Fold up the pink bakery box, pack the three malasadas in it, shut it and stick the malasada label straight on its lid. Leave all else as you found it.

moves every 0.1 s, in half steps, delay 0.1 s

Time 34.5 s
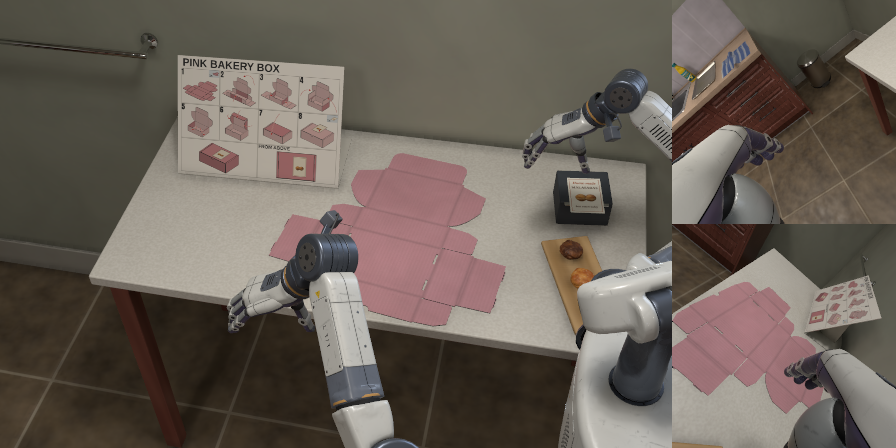C546 R595817592500600500403500524096t515488623i521606624m504606625r487607622l472604602e672809544 L455790475500600500597500477096t515512623i521394624m504394625r487393622l472396602e499778397

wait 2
R497500500 B500500499
R493500498 B500500497
R490500498500498500500 B500500496
R489500500 B500500495
R486500500500496500500 B500500494
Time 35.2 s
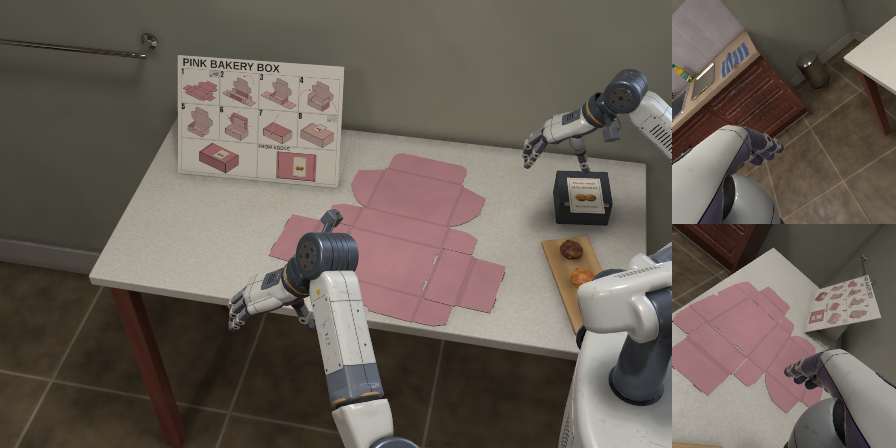C546 R594817592500600500403500524096t515488623i521606624m504606625r487607622l472604602e673808544 L456790476500600500597500476096t515512623i521394624m504394625r487393622l472396602e499778398

R483500500 B501500492
R482500498500496500500 B501500491
R479500498500496500500 B500500490
R475500497500496500500 B500500489
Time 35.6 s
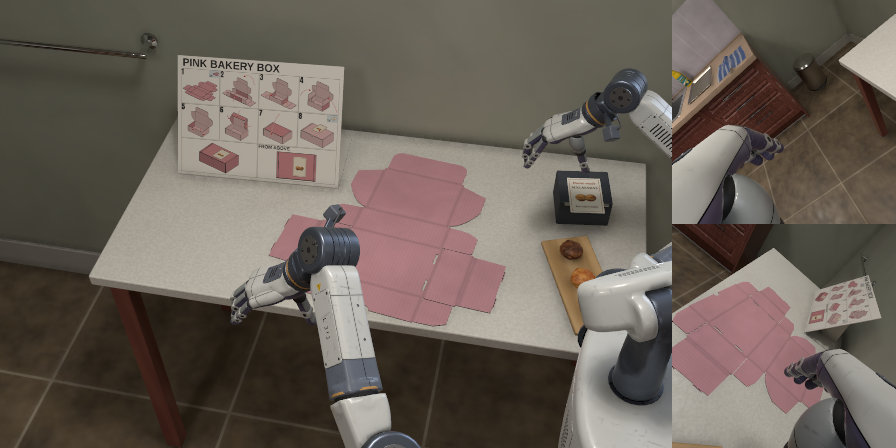C546 R594817592500600500403500524096t515488623i521606624m504606625r487607622l472604602e673808545 L456790480500600500597500474096t515512623i521394624m504394625r487393622l472396602e498778400

R475500497500494500500 B500500488
R472500497500494500500 B501500486
R467500498500494500500 B501500485
R466500497500494500500 B501500484
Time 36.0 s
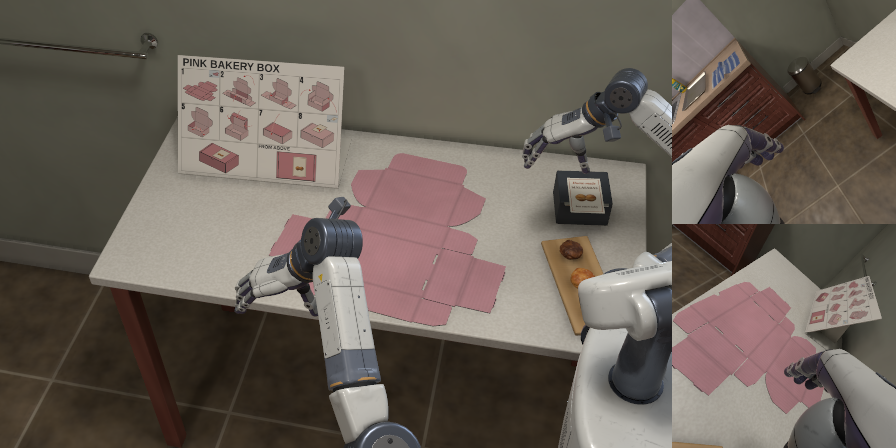C546 R595816592500600500403500523096t515488623i521606624m504606625r487607622l472604602e675807546 L458790485500600500596500470096t515512623i521394624m504394625r487393622l472396602e496778404

R465500495500494500500 B500500484
R462500495500492500500 B500500483
R459500495500492500500 B501500481
R458500497500492500500 B501500480
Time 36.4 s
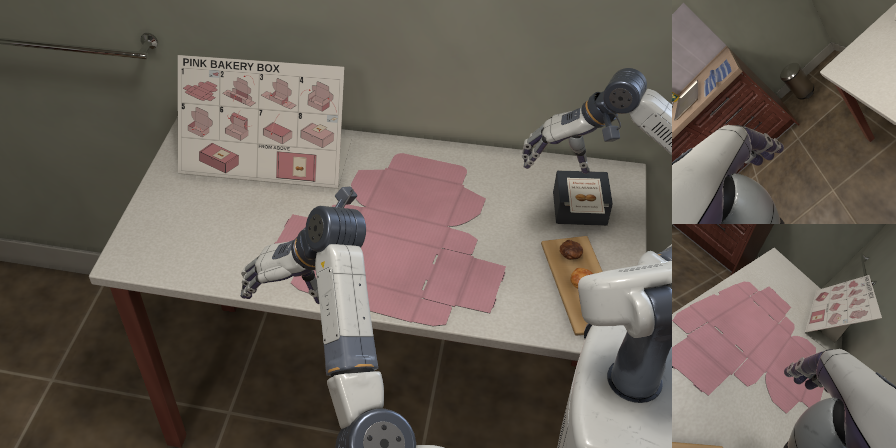C546 R594816592500600500403500523096t515488623i521606624m504606625r487607622l472604602e676806547 L460790492500600500594500466096t515512623i521394624m504394625r487393622l472396602e495778410

R456502495500492500500 B501500480
R456500495500492500500 B501500479
R455500494500492500500 B501500478
R453500495499490501500 B501501478
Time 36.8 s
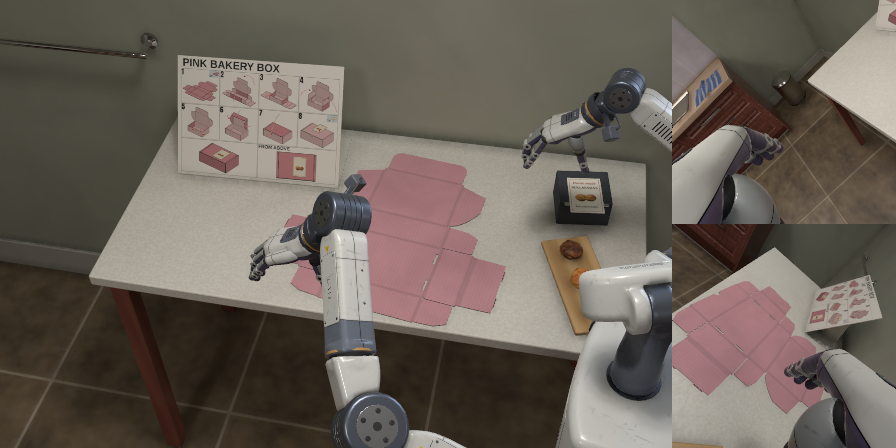C546 R594817592501600500403501524096t515488623i521606624m504606625r487607622l472604602e678805549 L463790501500600500592500460096t515512623i521394624m504394625r487393622l472396602e493778417

R451500495500490503500 B501501477
R449498494501490501500 B501500477
R448500495500490500500 B501500476
R448502495500490500500 B501500475
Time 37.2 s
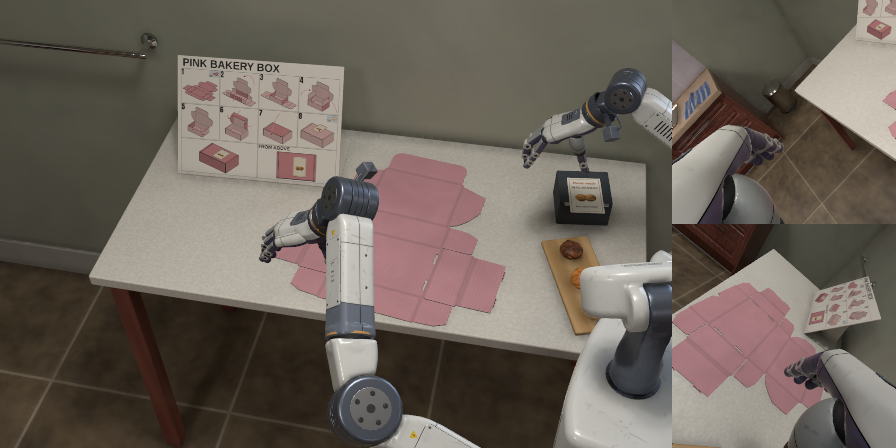C546 R594816592500600500403500523096t515488623i521606624m504606625r487607622l472604602e680805550 L467790511500600500589500454096t515512623i521394624m504394625r487393622l472396602e491778424

R448500495500490500500 B501500475
R448500495500490500500 B500500475
R446500494500490500500 B501500475
R446500494500490500500 B501500474
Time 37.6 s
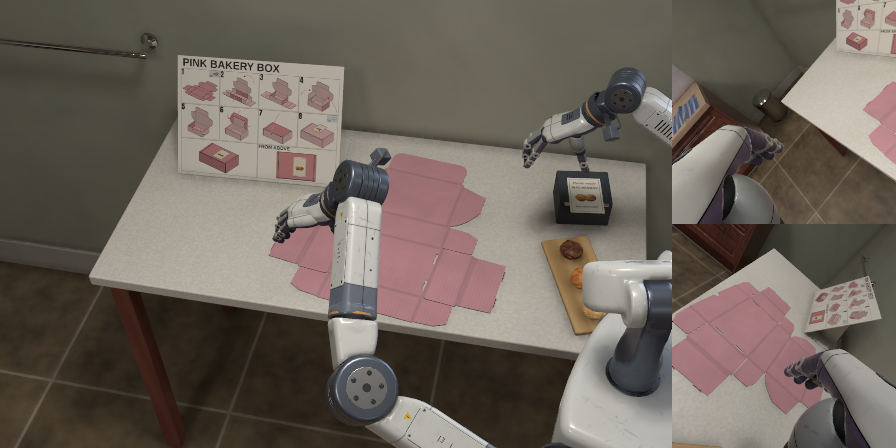C546 R594817592500600500403500523096t515488623i521606624m504606625r487607622l472604602e681805552 L473790521500600500585500448096t515512623i521394624m504394625r487393622l472396602e490778433

R446500496500490500500 B501501475
R445500495500490500500 B501501474
R445500492500490500500 B501500475
R445500495500490500500 B501500475
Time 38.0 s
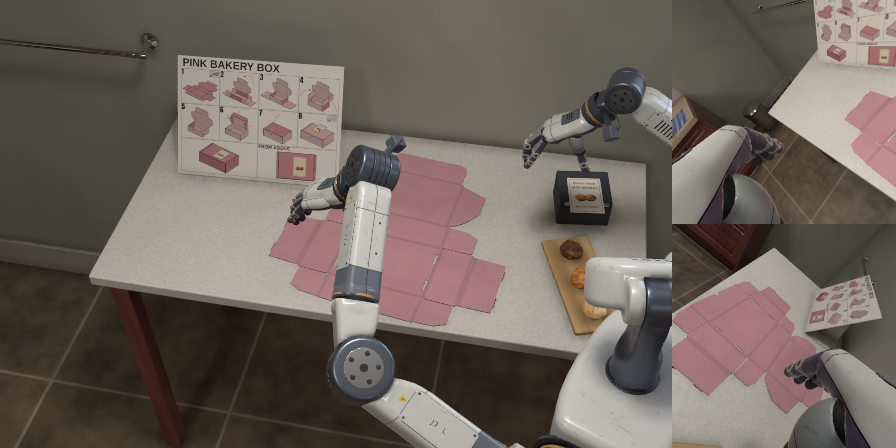C546 R594817592500600500403500524096t515488623i521606624m504606625r487607622l472604602e681806555 L479790531500600500581500441096t515512623i521394624m504394625r487393622l472396602e490778442

R446502496500488500500 B501500475
R448500495500488500500 B501501474
R448500495501490501500 B501501475
R448498492501492501500 B501500476
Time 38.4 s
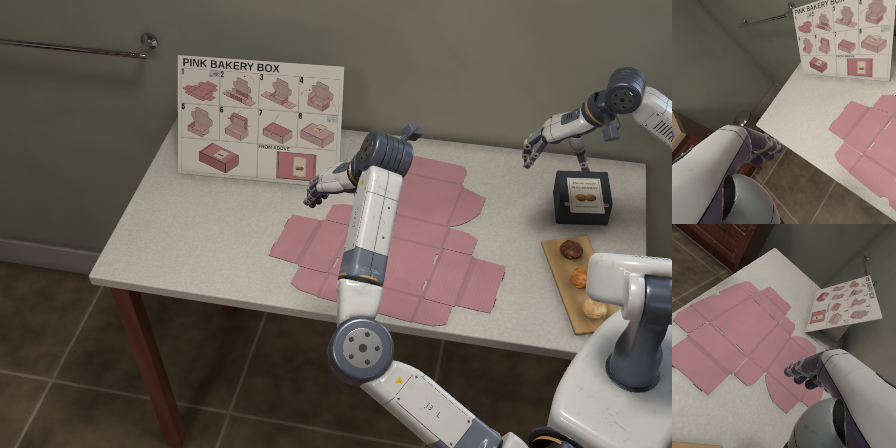C546 R594817593500600500403501523096t515488623i521606624m504606625r487607622l472604602e681808557 L487790540500600500576500435096t515512623i521394624m504394625r487393622l472396602e490778450

R449500494500490500500 B501500477
R451500495500490500500 B500501477
R452500497500490500500 B500501477
R453498495500492500500 B501500477
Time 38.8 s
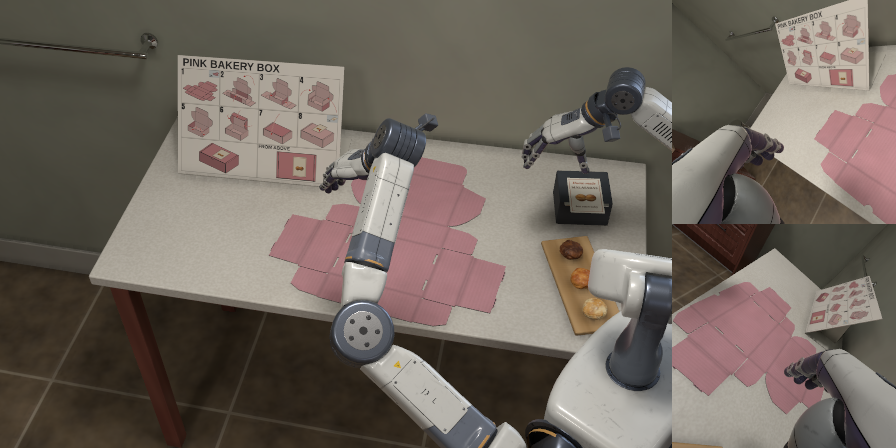C546 R594817592500600500403500523096t515488623i521606624m504606625r487607622l472604602e681810558 L494790548500600500572500430096t515512623i521394624m504394625r487393622l472396602e491778458

R455500497500492500500 B501500478
R456502498500492500500 B501501479
R456502495500492500500 B501500480
R458500494500492500500e470498521 B501500481
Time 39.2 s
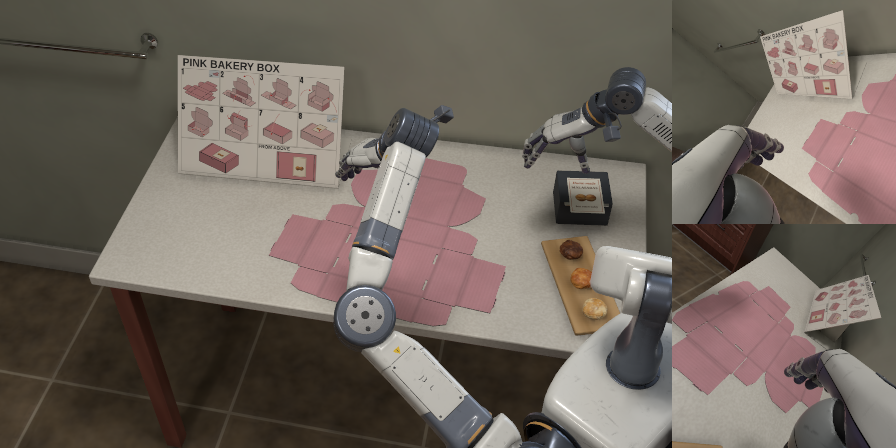C546 R595817593500600500403500524096t515488623i521606624m504606625r487607622l472604602e680812559 L501790555500600500567500426096t515512623i521394624m504394625r487393622l472396602e492778466

R462500498500492500500 B500501482
R465498498500492500500 B500501483
R465500495500494500500 B501500484
R467500498500494500500 B501500485
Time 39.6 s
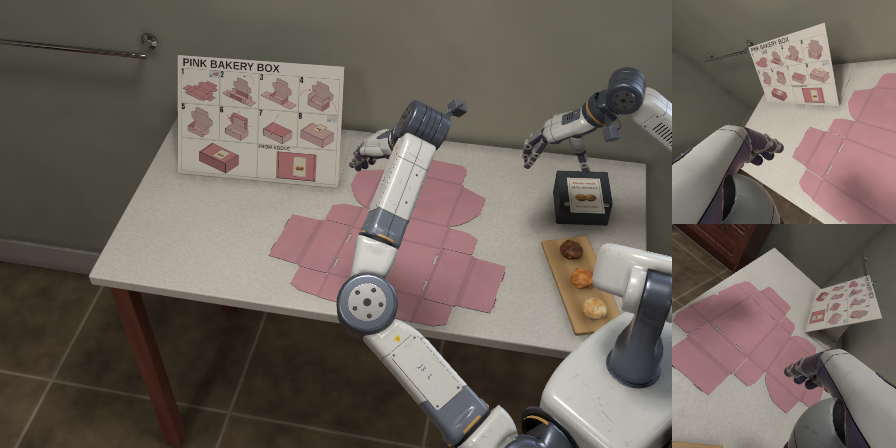C546 R595817592500600500403500523096t515488623i521606624m504606625r487607622l472604602e680812559 L507790560500600500563500422096t515512623i521394624m504394625r487393622l472396602e494778472

R469502500500494500500 B500500485
R472500497500494500500 B500500487
R476498495 B500500488
R477500497501496501500 B500501489
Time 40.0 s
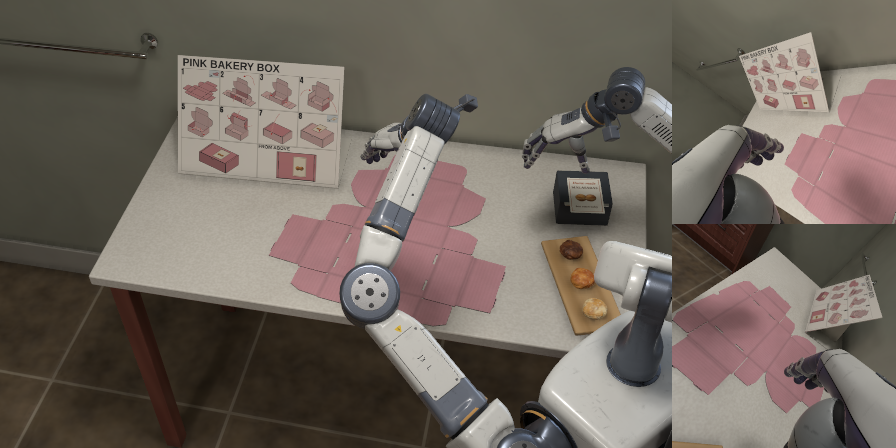C546 R595817593501600500403501523096t515488623i521606624m504606625r487607622l472604602e680812559 L512790565500600500559500419096t515512623i521394624m504394625r487393622l472396602e495778477

R480500500500496500500 B500501490
R482500498500496500500 B501500492
R483500500 B501500493
R489502500500498500500 B500500494
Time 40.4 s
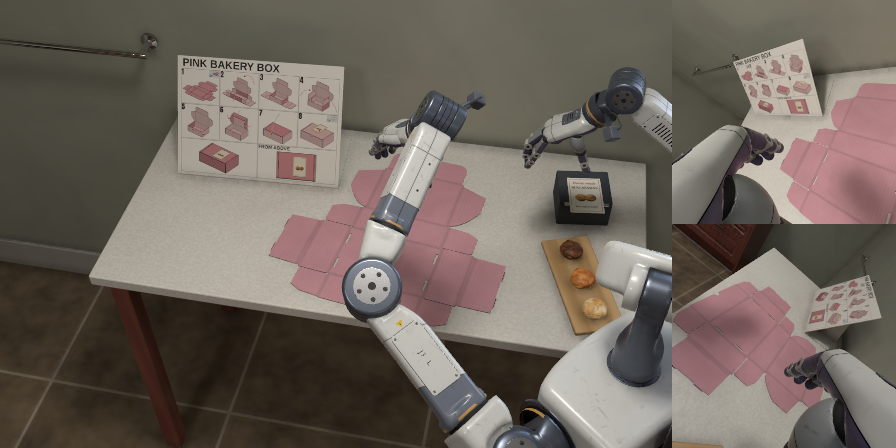C546 R595816592500600500403500524096t515488623i521606624m504606625r487607622l472604602e679813559 L516789567500600500557500418096t515512623i521394624m504394625r487393622l472396602e496778480

R490500498 B500500495
R493498498500498500500 B500500497
B500500498
R497500500
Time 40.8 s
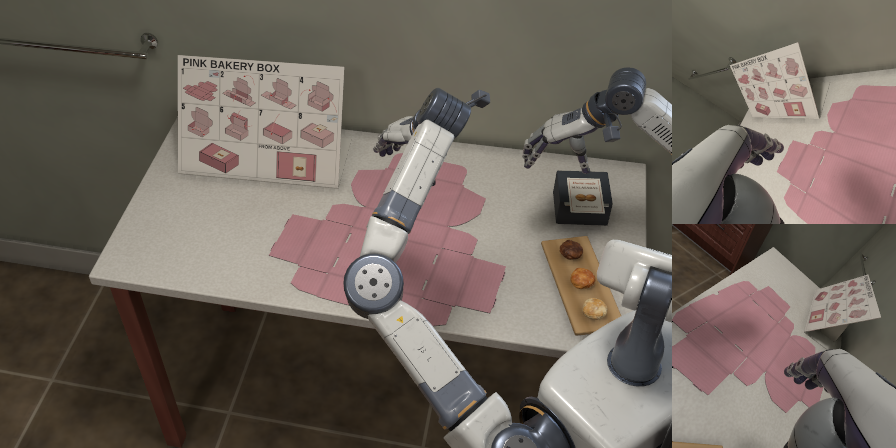C546 R595817592500600500403500524096t515488623i521606624m504606625r487607622l472604602e679813558 L518789569500600500556500417096t515512623i521394624m504394625r487393622l472396602e497778481

hold
hold
hold
R497500500 L499500499
R496500501 L496500499 B500500498
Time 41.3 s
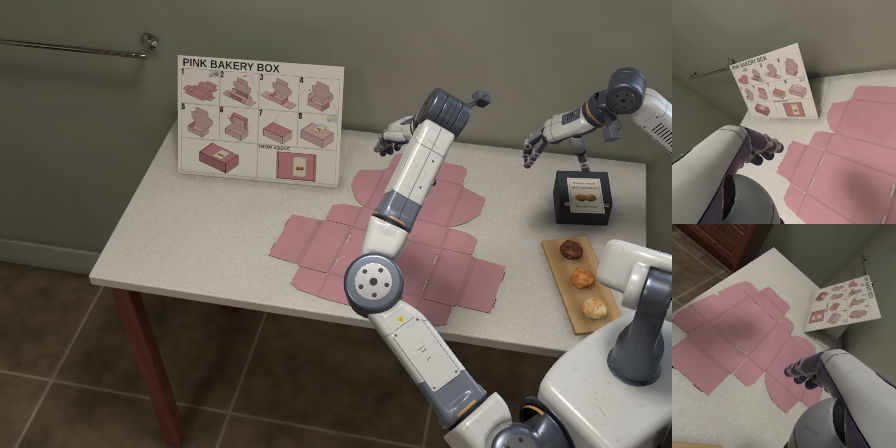C546 R595816592500600500403500524096t515488623i521606624m504606625r487607622l472604602e679813558 L518790569500600500556500417096t515512623i521394624m504394625r487393622l472396602e497778482

R492500500500498500500 L493500496500498500500 B500500496
R489500500 L490500493 B500500494
R484500498500496500500 L486500491500496500500 B500500493
R479500498500496500500 L483500488500496500500 B500500491
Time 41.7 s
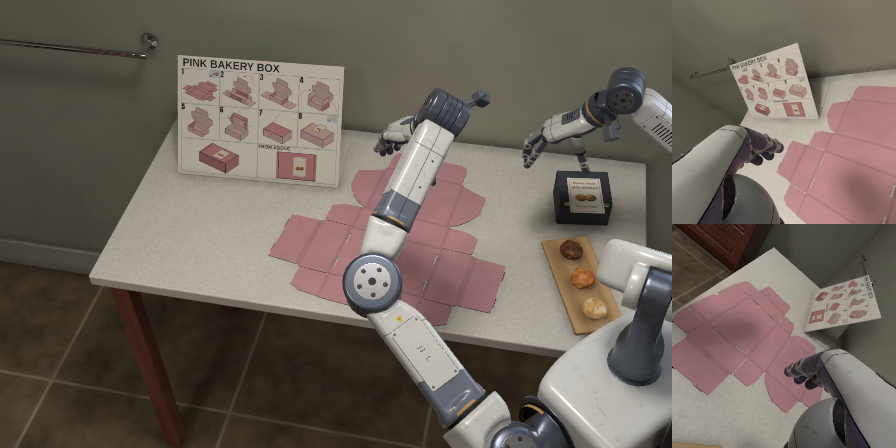C546 R595817593500600500403500524096t515488623i521606624m504606625r487607622l472604602e679813558 L518790569500600500555500417096t515512623i521394624m504394625r487393622l472396602e496778482

R473500498500496500500 L479500487500496500500 B500500489
R470500498500494500500 L476500484500494500500 B500500487
R467500498500494500500 L473500481500494500500 B500500486
R465500498500494500500 L471500478500494500500 B500500484
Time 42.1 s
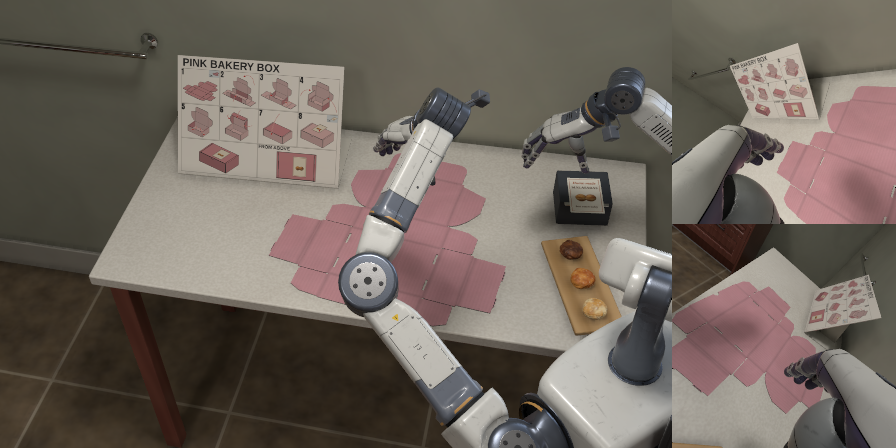C546 R594816592500600500403500524096t515488623i521606624m504606625r487607622l472604602e679813558 L518789569500600500556500417096t515512623i521394624m504394625r487393622l472396602e495778483

R462500498500494500500 L465500478500492500500 B500500483
R458500497500492500500 L464500477500492500500 B500500481
R456500495500492500500 L462500475500492500500 B500500480
R453500495500490500500 L462500473500492500500 B500500479
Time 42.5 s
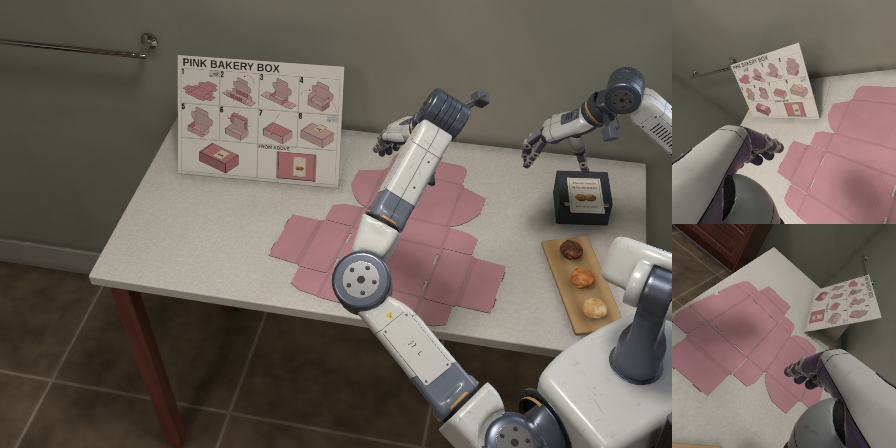C546 R594816593501600500403501524096t515488623i521606624m504606625r487607622l472604602e678813557 L518790569500600500556500417096t515512623i521394624m504394625r487393622l472396602e492779485

R452500497500490500500 L459500473500492500500e474498473 B500500478
R449500496500490500500 L458500471499490501500 B500500477
R446500496501490501500 L457500470499490501500 B500500476
R446500496501490501500 L457500470499490499500 B500500476
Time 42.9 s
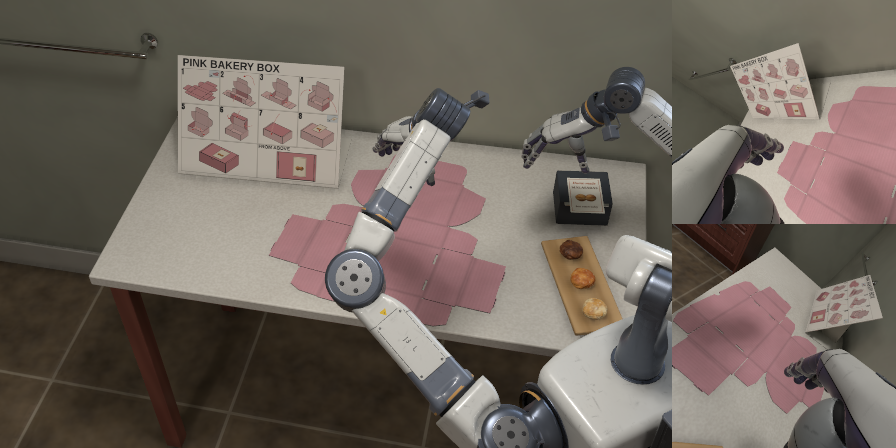C546 R594817592501600500403501523096t515488623i521606624m504606625r487607622l472604602e677812556 L517790569500600500556500417096t515512623i521394624m504394625r487393622l472396602e489779487

R446500496500490500500e462490515 L454500470499490499500 B500500476
R445500495500490500500 L454500470500490500500 B500500475
R445500495500490500500 L455500468500490500500 B500500475
R445500495500490500500 L455500468500490500500 B500500476
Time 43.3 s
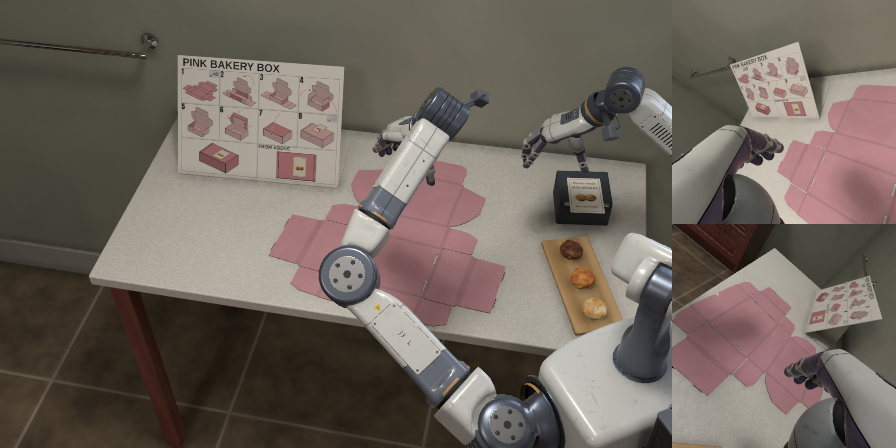C546 R594816593500600500403500523096t515488623i521606624m504606625r487607622l472604602e677811554 L517790569500600500556500417096t515512623i521394624m504394625r487393622l472396602e487781490

R445500495500490500500 L455500468500490500500 B500500476
R448500495500492500500 L455502471500490500500 B500500476
R448500495500490500500 L455500471500490500500 B500500476
R449500496500490500500 L458500471500490500500 B500500477
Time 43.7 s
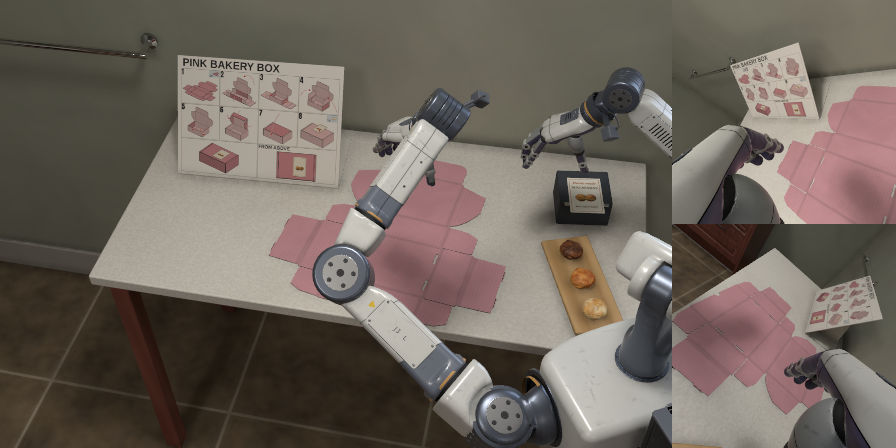C546 R594816592501600500403501523096t515488623i521606624m504606625r487607622l472604602e676810551 L517790569500600500556500417096t515512623i521394624m504394625r487393622l472396602e484782492

R449502496500492500500 L458500471500490500500e474498467 B500500477
R452500497501492501500 L461500474500492500500e478496471 B500500478
R458500497501492501500 L464498474499492501500e479502476 B500500480
R459498495500492500500 L466498477500492500500 B500500482
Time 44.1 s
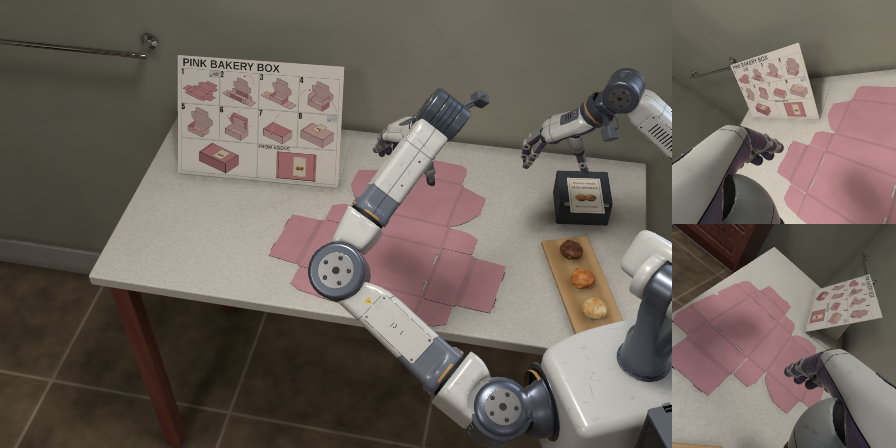C546 R594817593500600500403500524096t515488623i521606624m504606625r487607622l472604602e675809549 L517790569500600500556500417096t515512623i521394624m504394625r487393622l472396602e483783494

R462500498500492500500 L468500478500492500500 B500500483
R462500498500494500500 L469502480500494500500 B500500483
R467500498500494500500 L472500480500494500500 B500500485
R472500497500494500500 L476500484 B500500487
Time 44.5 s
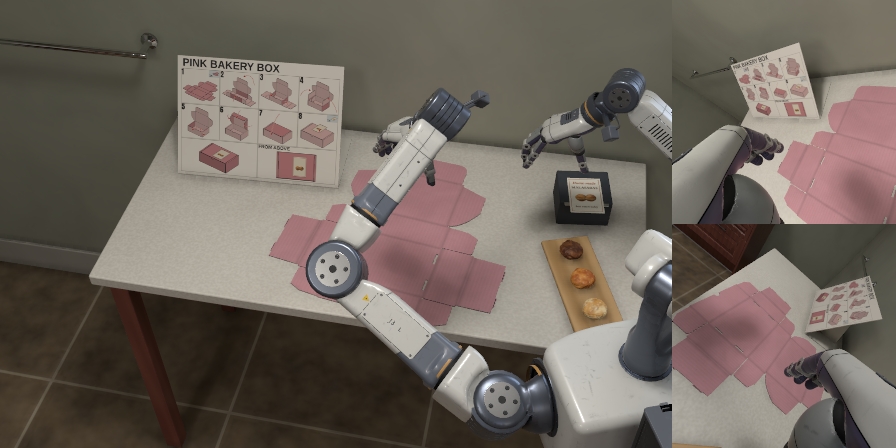C546 R594817593500600500403500523096t515488623i521606624m504606625r487607622l472604602e674808547 L517790569500600500556500417096t515512623i521394624m504394625r487393622l472396602e482784497

R476500498500496500500 L479500487500496500500 B500500489
R477500497500496500500 L483500488499496501500 B500500490
R483500500 L485500490500496500500 B500500492
R489500500500498500500 L489500491500498500500 B500500494
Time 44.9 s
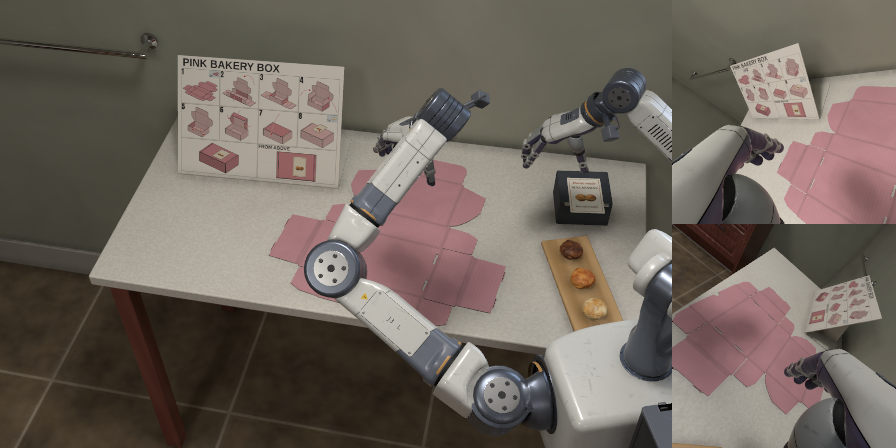C546 R594816592500600500403500523096t515488623i521606624m504606625r487607622l472604602e673808545 L518790569500600500556500417096t515512623i521394624m504394625r487393622l472396602e481785498

R492500500 L493500496499498499500 B500500496
R493500498 L496500499
hold
R500500500
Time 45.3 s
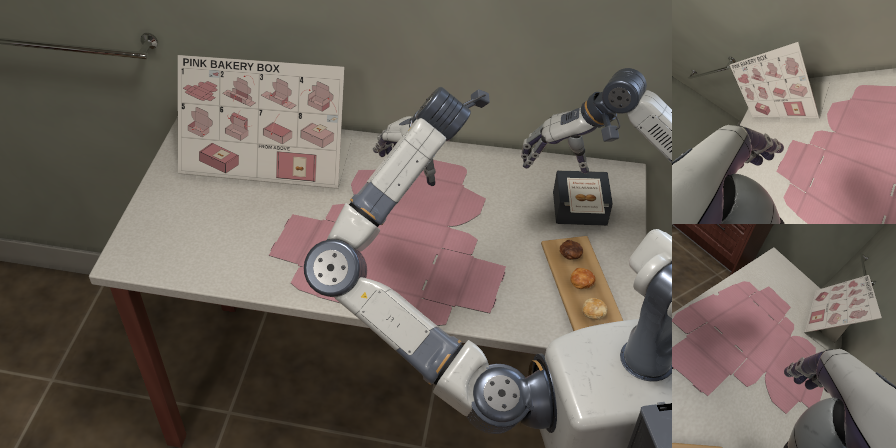C546 R594816592500600500403500524096t515488623i521606624m504606625r487607622l472604602e673808545 L518790569500600500556500417096t515512623i521394624m504394625r487393622l472396602e481785499

hold
hold
R500502500
Re503498500 L500502500e496496499
Re506494500 Le494492497
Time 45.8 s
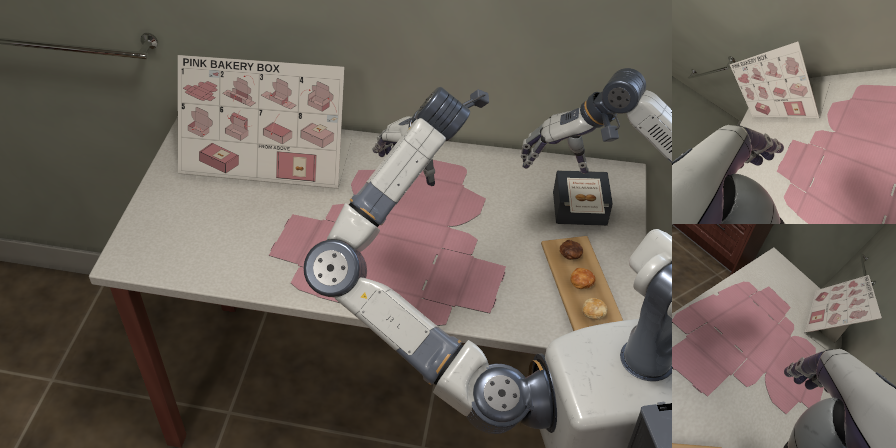C546 R594817592500600500403500524096t515488623i521606624m504606625r487607622l472604602e673808545 L517790568500600500556500417096t515512623i521394624m504394625r487393622l472396602e481785499

Re507488499 Le490486496
Re509488497 Le490484496
Re509484497 Le489482494
Re507488499 Le490484496
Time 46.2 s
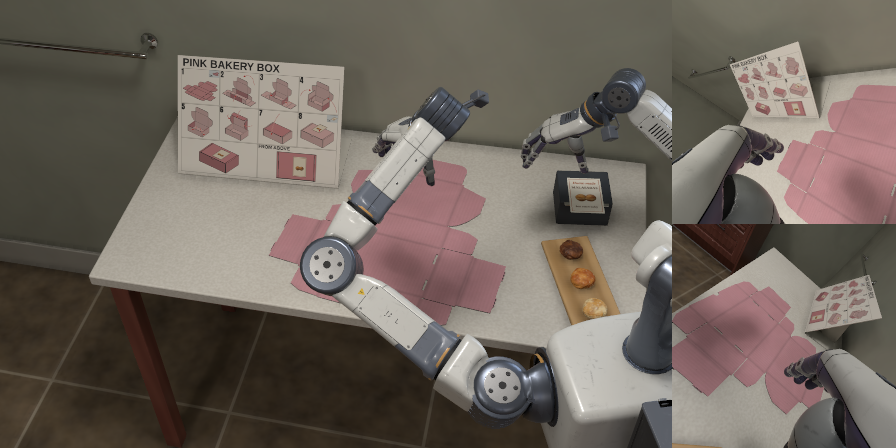C546 R594816592500600500403500524096t515488623i521606624m504606625r487607622l472604602e674805545 L517789569500600500556500417096t515512623i521394624m504394625r487393622l472396602e479783498

Re507488499 L500500500e493484496
R500498500e504490499 Le494488497
R500498500e504492499 L500498500
Re500498500 L500498500
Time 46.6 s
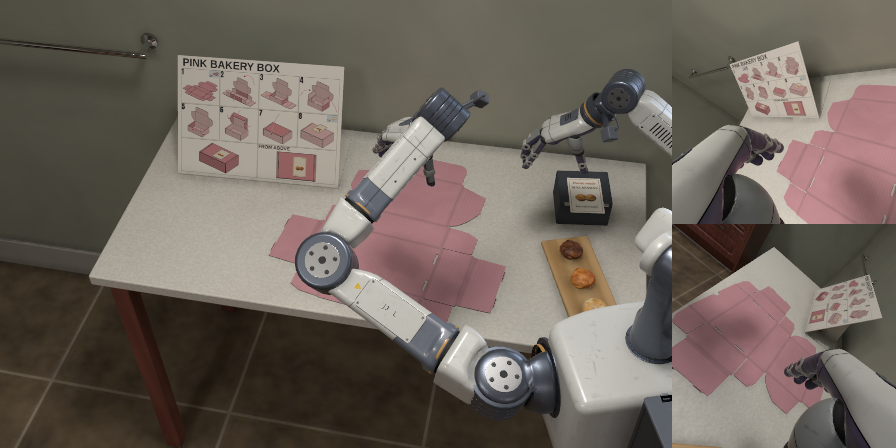C546 R594817592501600500403501524096t515488623i521606624m504606625r487607622l472604602e675803544 L517790568500600500556500417096t515512623i521394624m504394625r487393622l472396602e478780497

hold
hold
hold
hold
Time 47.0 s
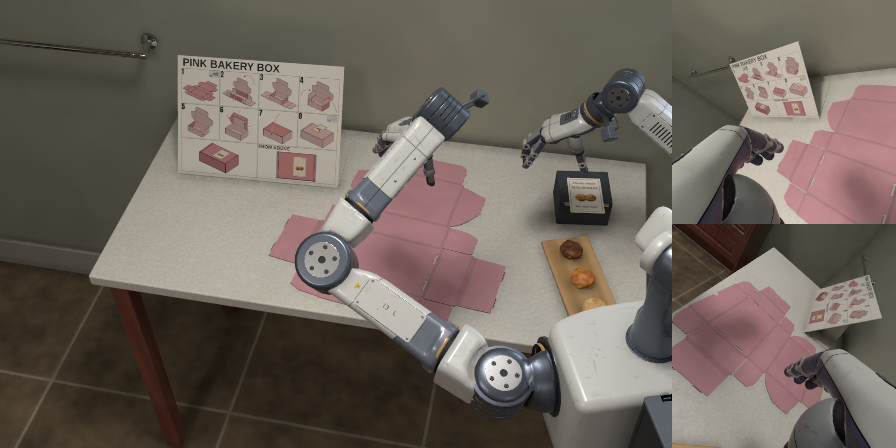C546 R594817593500600500403500524096t515488623i521606624m504606625r487607622l472604602e675803544 L517790568500600500556499417096t515512623i521394624m504394625r487393622l472396602e478780497

Lm500501500
Li498500500m500515500r500508501l500501501
Li496500500m500547485r500538496l502520507
Li495500500m501554465r502562471l505552498
Lm502540454r502552450l507562471
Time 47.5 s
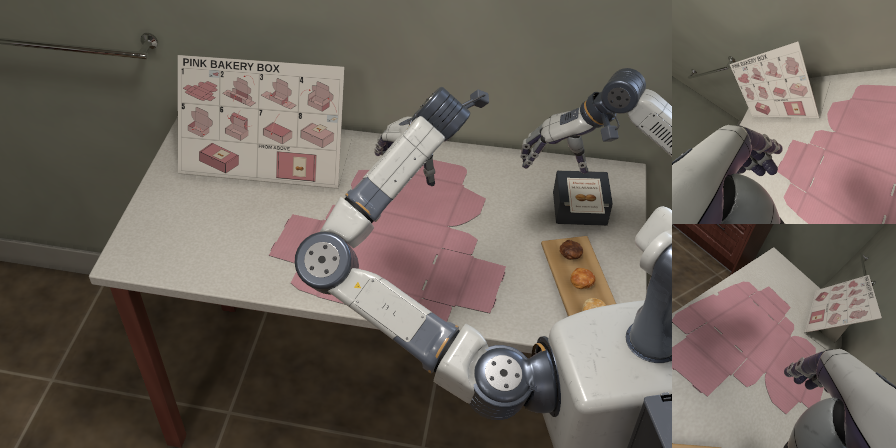C546 R594816592500600500403500524096t515488623i521606624m504606625r487607622l472604602e675803544 L517790568500600500556500417085t515512623i518395624m504430617r487421621l473410608e478780497

Li498500500m502516466r503524452l505539452
Ll502512463
Lm501501495l500499484
Lr500500498l501500498
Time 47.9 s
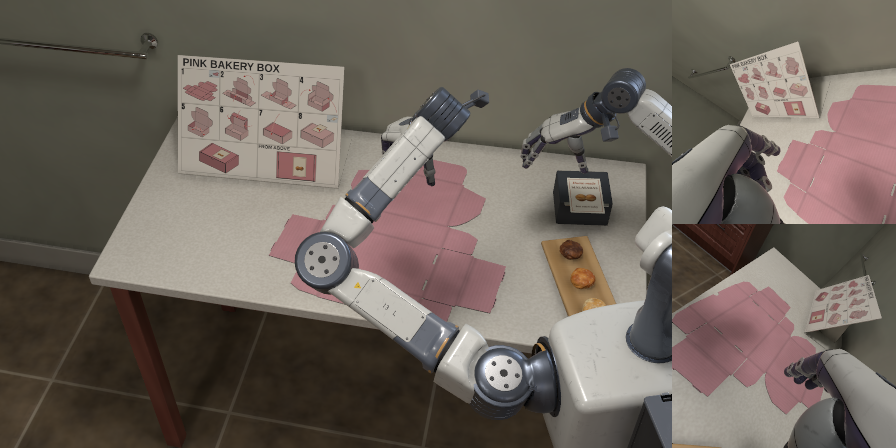C546 R594816592500600500403500524096t515488623i521606624m504606625r487607622l472604602e675803544 L517790568500600500556500417072t515512623i515395624m506456575r490460567l479462563e478780497

Rm500499500 Lm500500499l501500498
Ri498500500m500485500r500492501l500499501
Ri496500500m500453485r500462496l502480507
Ri495500500m501446465r502438471l505448498 Ll500499499
Rm502460454r502448450l507438471
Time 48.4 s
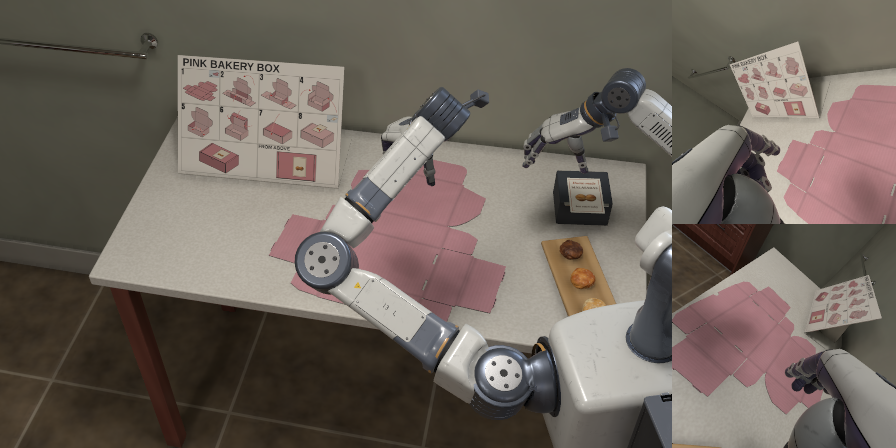C546 R594816592500600500403500524091t515488623i519605624m504584623r487591623l472598605e675803544 L517790568500600500556500417072t515512623i515394624m506456574r490460566l479462560e478780497

Ri498500500m502484466r503476452l505461452
Rl502488465
Rm501499495l500501484
hold
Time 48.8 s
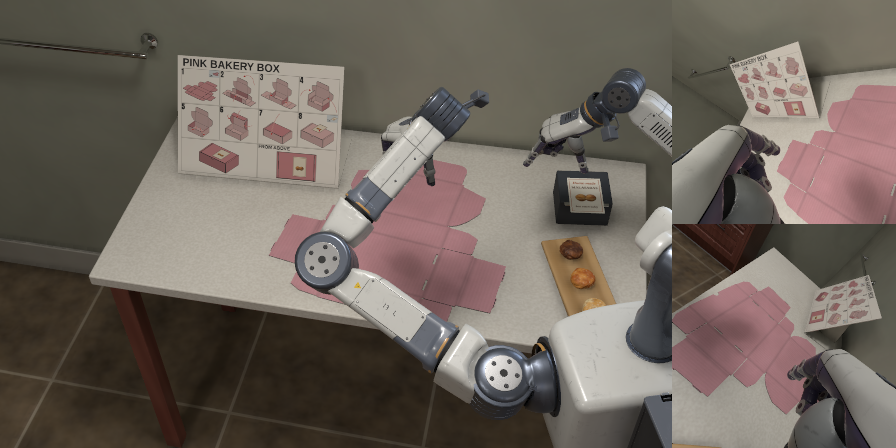C546 R594816592500600500403500524072t515488623i515605624m506544576r490540568l479538565e675803544 L517790568500600500556500417072t515512623i515394624m506456574r490460566l479461560e478780497

R486518494497516497500t500511501i500489501r500500499l500501497 L480524520499506499500e489500486
R461550482493546493500 L443568553494516497500e479518478
R438574477489566489500t500514501i500486501 L413600577493522496500e476538478
R430580476489572489500t500512500i500487500 L401614585493524496500e483558491
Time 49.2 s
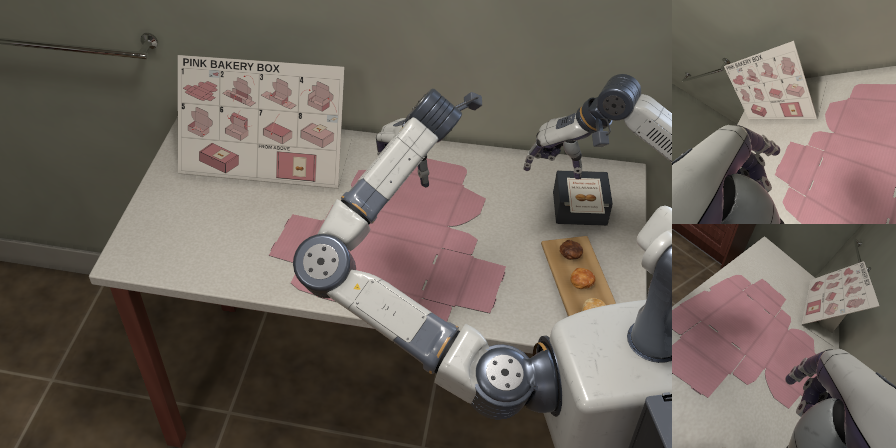C546 R591821591502600498407503537058t515497624i515596625m507544575r490540566l478539560e675804544 L513795573501600498552498414072t515512623i515394624m506456574r490460566l479461560e476781495

R431574481490570490500t500513500i500487500 L408608581494522497500
R438572482490568490500t500505500i500496500m500500499 L417604575496520499500
R444570485489562491500t501520498i501482498m500500497r500500498l501500498 L424600571499518499500
R449566488492556491500t500504500i500495500m500500499r499500500l501500499 L428598567499518499500
